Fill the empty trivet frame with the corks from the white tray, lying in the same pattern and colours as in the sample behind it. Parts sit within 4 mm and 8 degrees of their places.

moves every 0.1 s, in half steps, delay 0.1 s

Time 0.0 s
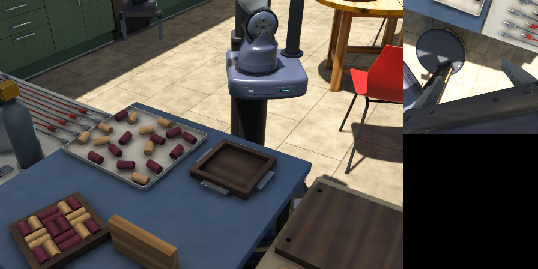C534 R447614571501600501400501500110e522518580

hold
B500499503
B499497512
B499494525
R500500500 B498491537
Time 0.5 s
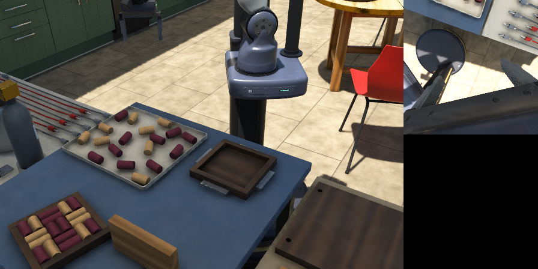C534 R447614569500600501400500497110e522518580

B498488547
B498486556
B497484564
B497483570
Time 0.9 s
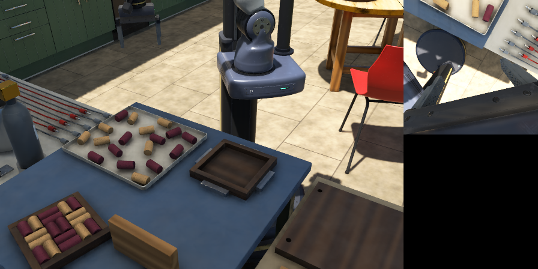C534 R447614554500600501402501482110e520518577

B497482573
B497482575
B497481576
B497482573
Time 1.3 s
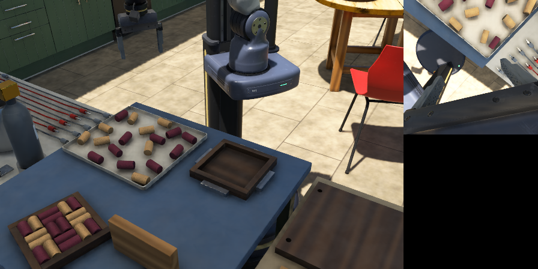C534 R452614534500600501408501460110e517518572

B497483569
B498485561
B498487554
B498489545
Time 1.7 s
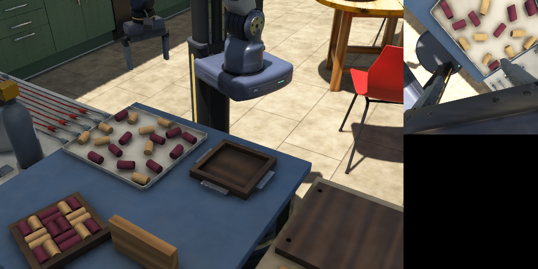C534 R459614517500600501418501443110e516518567

B498492533
B499495522
hold
hold
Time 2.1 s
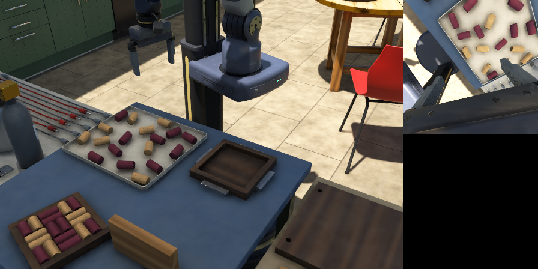C534 R464614510500600501424501436110e515518565

hold
hold
R484522492500492500460
R467546481500482500460
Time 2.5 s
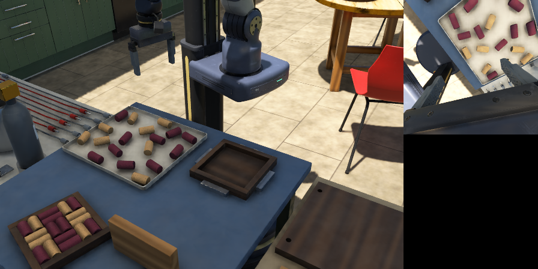C534 R463615510500600501424500435110e515518565

R455562475500476500460
R450570475500476500460
R450572475499476502468
R449576472499474502500
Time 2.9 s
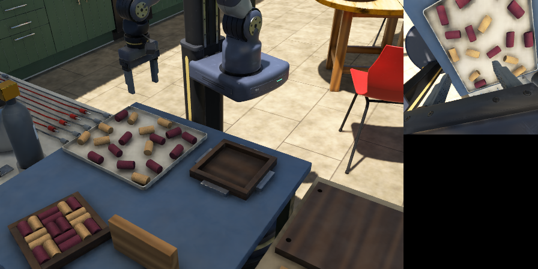C534 R453629504501600501436501423077e505523555

R451576473499474502500
R453576474499476502500
R454576476499476502500
R457576478499476502500
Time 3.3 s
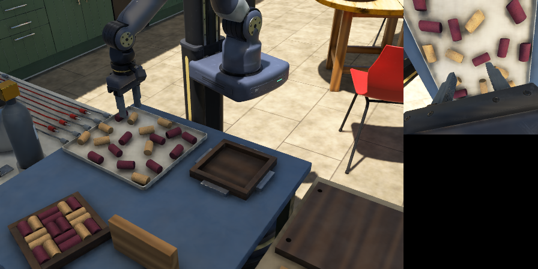C534 R442646498500600501453501412058e492533545

R471562486500478500500
R484544492500482500500
R495520497499490502500
hold
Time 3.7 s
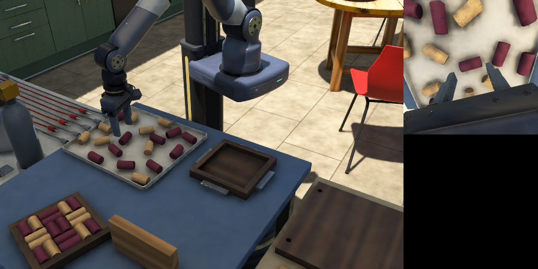C534 R437659495500600501467501406058e484543538

R502498501
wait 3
R503498499
R504496500
hold
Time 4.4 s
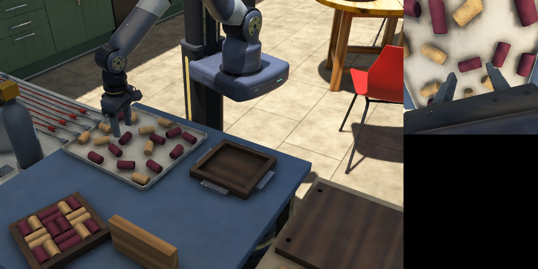C534 R437659495500600501467501406058e483544538

hold
hold
R502516501
R504530502
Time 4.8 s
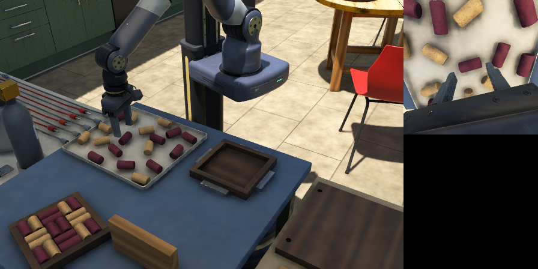C534 R437659495499600501467500406058e484543538

R504528500
R503518499
R502508501
hold
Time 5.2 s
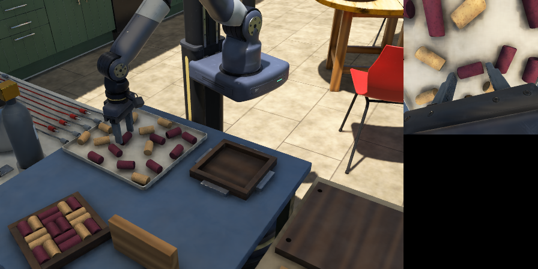C534 R437664495500600501467501406058e482546536

hold
R502498501500500500485
hold
hold
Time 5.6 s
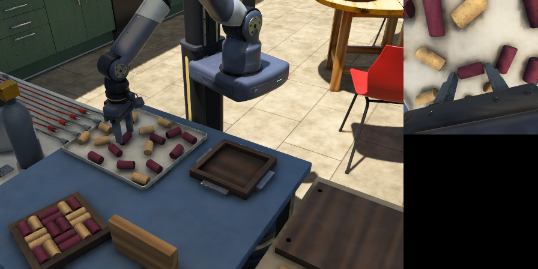C534 R437664495500600501467501406050e482546536

hold
hold
R502500501500500500495
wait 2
R502482501
R504464500
R517452493500502500500
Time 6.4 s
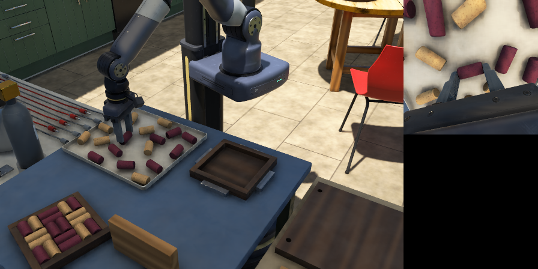C534 R437663495500600501467501406047e482546537

R536448487500506500500
R564454476500508500500
R583466468500508500500
R592478464500508500500
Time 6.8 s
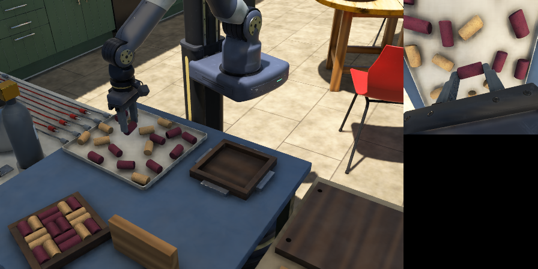C534 R445653492499600501463500407047e490539538

R595484463500510500500
R598490462501510498500
R598496462499508497500
R595500463498508499500
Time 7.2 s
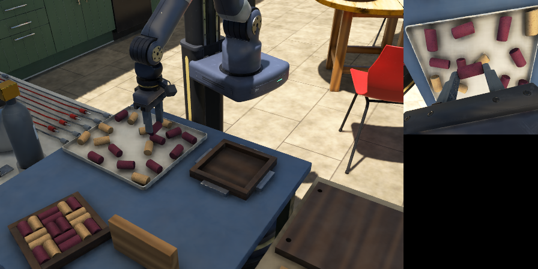C534 R466649484499600501457501410047e501534536

R595502463500510500500
R595506463501510498500
R595510463499508497500
R595514463498508499500
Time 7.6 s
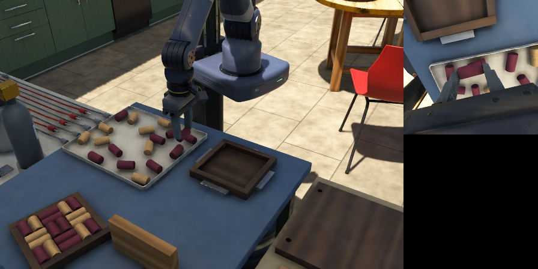C534 R486650476499600501450501413047e511533532

R591520466500508500500
R566524475501508498500
R539522484499506497500
R520512492498504499500
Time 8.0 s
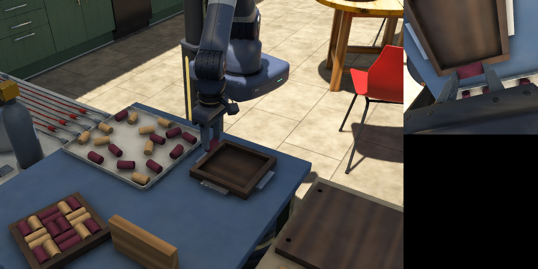C534 R505654469499600502445501416047e519536526

hold
R499500502
hold
hold
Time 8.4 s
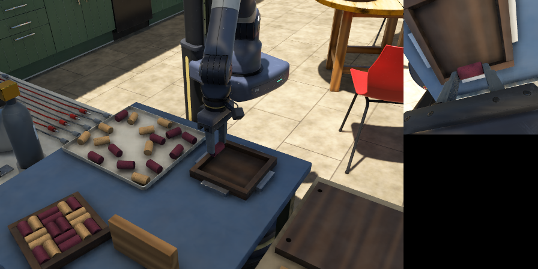C534 R507656467500600501444501417047e520536525

hold
hold
hold
R499500502
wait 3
R499508502
R497520501
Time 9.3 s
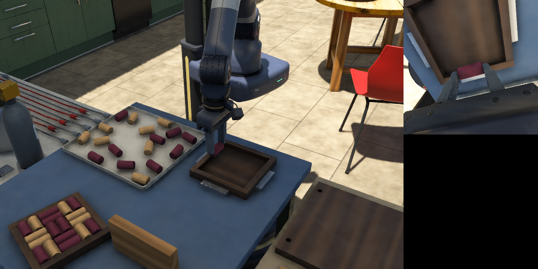C534 R507656467500600501444500417047e520537525

R498526499
R498526499
R500522500
R500512500
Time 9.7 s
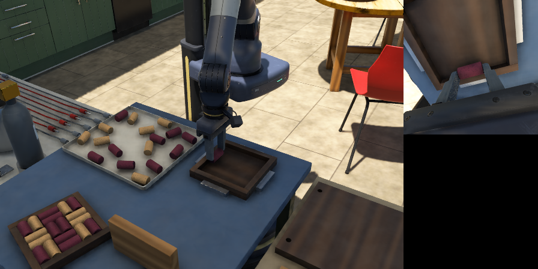C534 R507662467500600501444501417047e519539522

hold
R501500503
hold
hold
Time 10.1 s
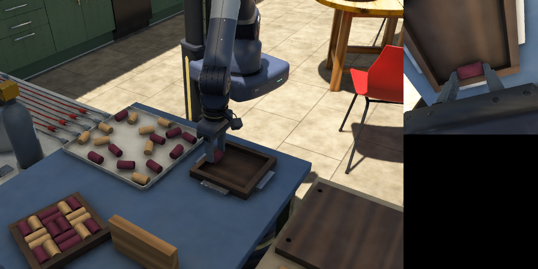C534 R507663467500600501444500417047e519540521

R500500500500498500510
R500500500500500500507
R499500502500500500500
hold
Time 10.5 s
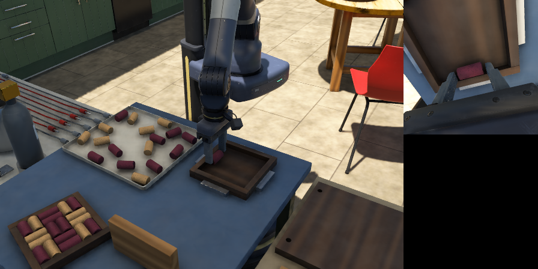C534 R507663467500600501444501417054e519540521

R501496503500500500504
R502486501
R498476504
R488464514500506500500
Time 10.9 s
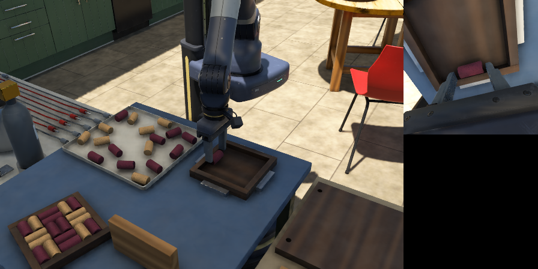C534 R507662467500600501444501417058e519540521

R475458528500510500500
R459464546500512500500
R445474560500516500500
R440484566500516500500
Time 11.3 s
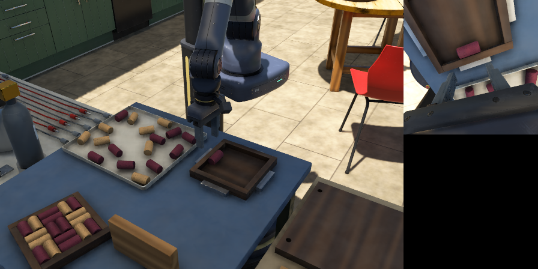C534 R500654475500600501438500422058e517534528

R440494566500514500500
R437500567500516500500
R437504567502516501500
R439512568502514501500
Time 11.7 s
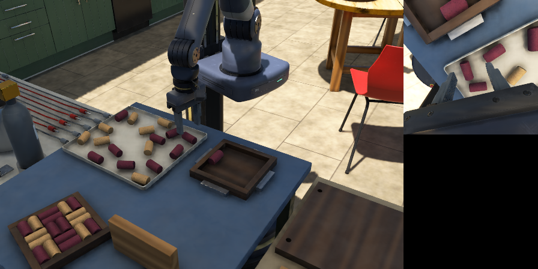C534 R486653489501600500428501430058e511530537

R442520565502514501500
R459524546500514500500
R476524526499512502500
R489514512
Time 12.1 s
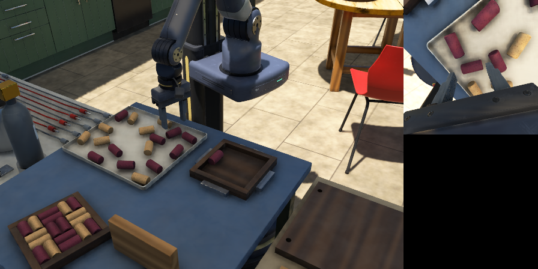C534 R475657501501600500422501438058e504530541

hold
hold
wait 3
R503500499
hold
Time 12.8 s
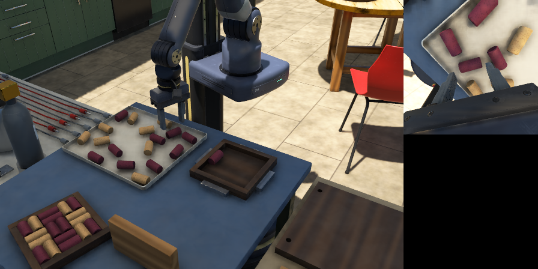C534 R474658502500600501421500439058e503530541

hold
R500500500
hold
R500502500
R502514501
R502526501
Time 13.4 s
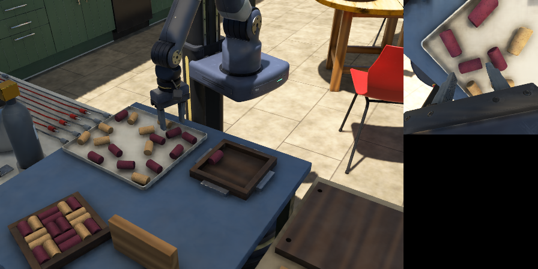C534 R474659502500600501421500439058e502530541

R500526500
R500518500
hold
R502502501
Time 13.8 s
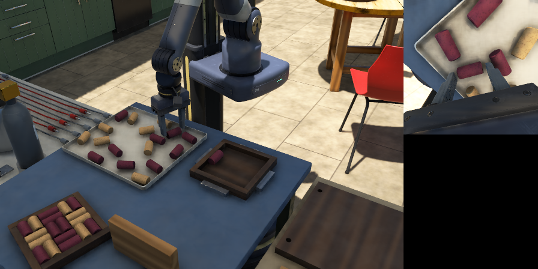C534 R474664502500600501421500439058e500533538

R502500501500500500485
hold
hold
hold
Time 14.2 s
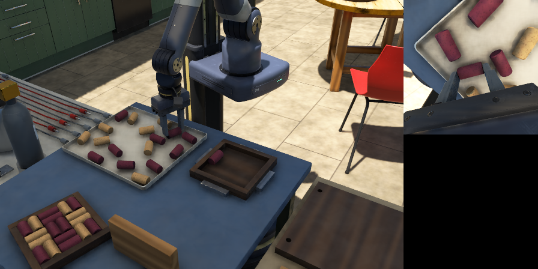C534 R475664502500600501421500439047e500533538

hold
R500498500500500500495
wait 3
R502482501
R503464499500498500500
R512450490500494500500
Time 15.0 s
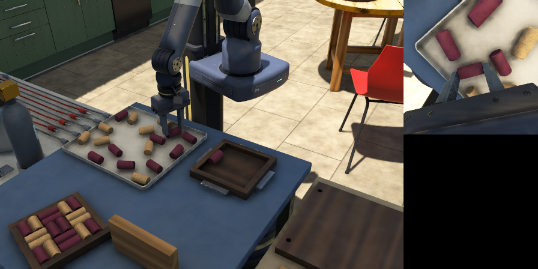C534 R474663502500600501421501439047e501533538

R525446477500490500500
R547452456500488500500
R565464439500486500500
R573476427500484500500
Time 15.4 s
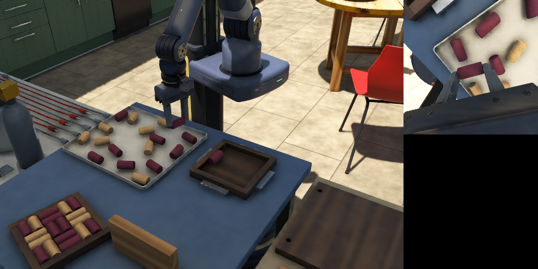C534 R480652496500600501425500434047e508528542

R576488426501484498500
R575500428501484498500
R574506425498484499500
R573514427498484499500
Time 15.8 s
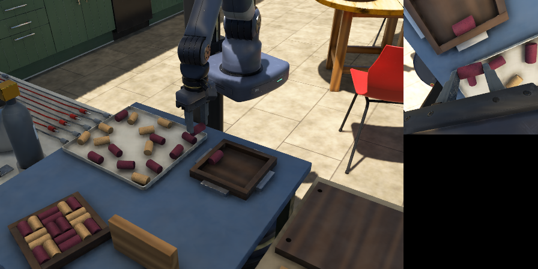C534 R496649480499600502433501425047e516530535

R568522431498486499500
R552526450498488499500
R532526472498490499500
R513516488498494499500
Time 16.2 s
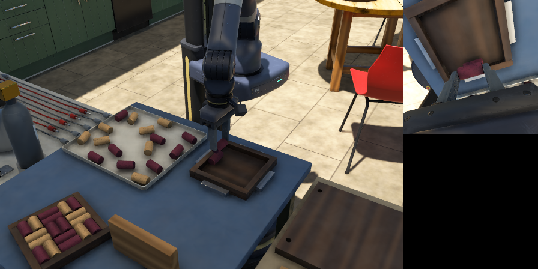C534 R510653466499600501442501419047e522536525

R502504496500498500500
hold
hold
hold
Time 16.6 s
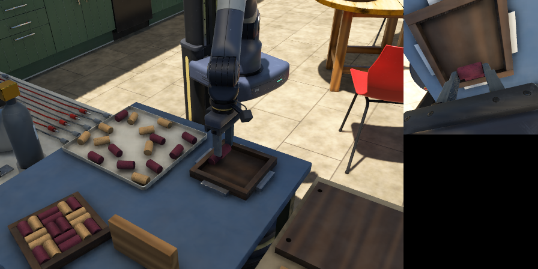C534 R512656464499600501444500417047e522538523

R501500503
R499506502
R497516501
R496526500
R497530501
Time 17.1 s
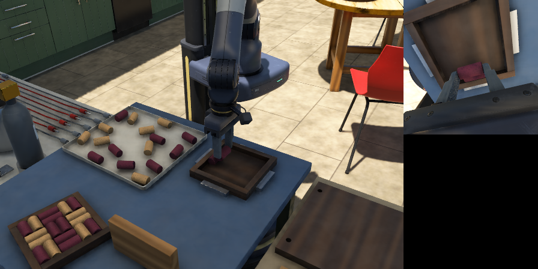C534 R512658464499600501444500417047e522538522

R499526502
R501516503
R501508503
hold
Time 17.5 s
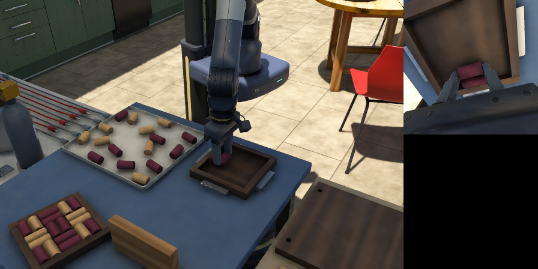C534 R511663464500600501444501417047e521541519

hold
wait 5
R499498502500500500510
R499498502500500500507
hold
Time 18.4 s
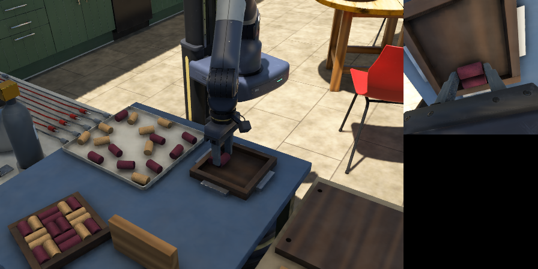C534 R511663464500600501444501417055e521541519

hold
R501494503
R501482503
R493468505500498500500
R479458510500494500504
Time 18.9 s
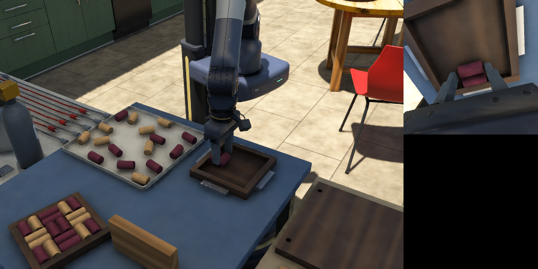C534 R511661464499600501444500417054e522540520

R461460516500492500500
R437468527500492500500
R422480530500490500500
R418492533500490500500
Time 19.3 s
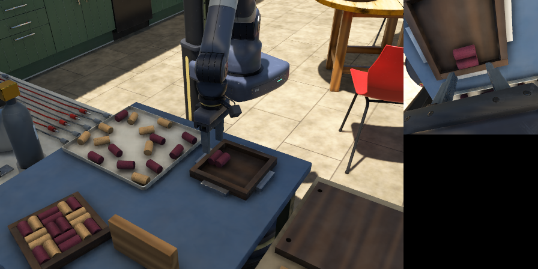C534 R503653468500600501449500414058e518536526

R418504533500490500500
R418516533500490500500
R433522526499492502500
R458526517499492502500
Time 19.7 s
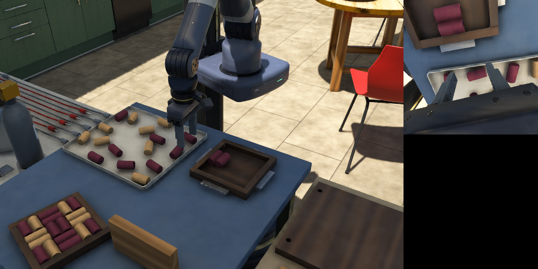C534 R484654474500600501456501410058e509536529

R479522510
R494510504502498501500
hold
hold
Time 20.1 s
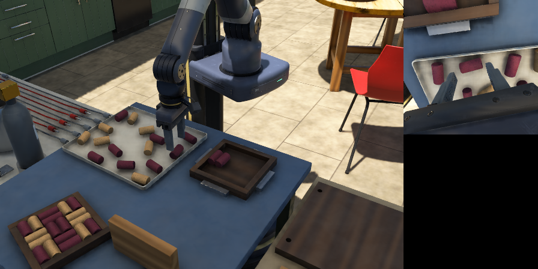C534 R478658477500600501459501409058e505538528

hold
hold
R500514500
R498528499500502500500
R499526502
